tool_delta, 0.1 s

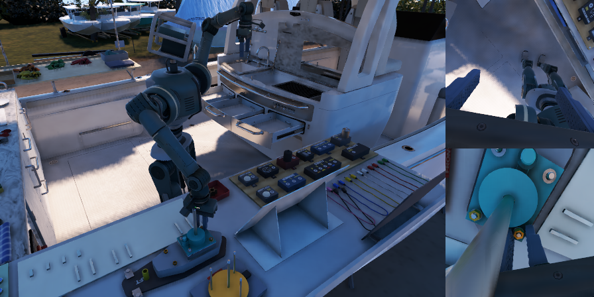R -81 775 765, 0 100 0, -95 0 31, 18. L 115 330 1574, 0 100 0, -31 0 -95, 110. Base. Camera 865, 0 51 86, 100 0 0

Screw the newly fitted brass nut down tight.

R500500500500500449499 L500500500 B500500500
